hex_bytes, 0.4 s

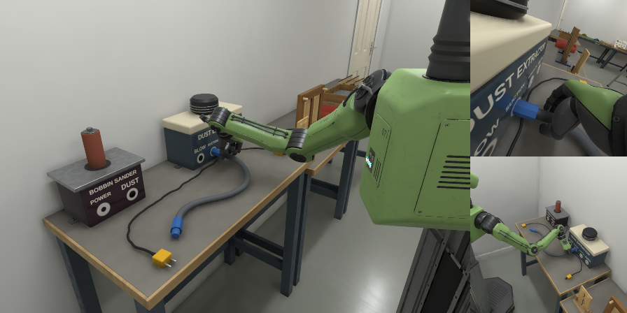R -37 514 1086, -22 96 15, 67 4 74, 29, tips 16 26 124, 24 70 125, 6 70 125, -10 40 65. Base. Camera 556, 0 43 90, 100 1 0

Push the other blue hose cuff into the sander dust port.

7EC7ED7B77F47F77FD90D8037C37FE7FE8568017FE8457FD8017FE80C800800800
